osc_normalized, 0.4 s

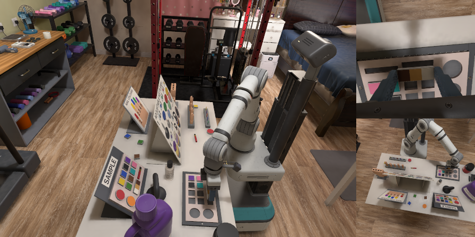R 352 446 850, -7 4 -100, 7 100 4, 64. Camera 554 981 1607, -7 -80 -59, -100 5 5

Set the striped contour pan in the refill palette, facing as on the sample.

[-0.006, 0.015, -0.025, 0.000, 0.000, 0.000, -0.07]
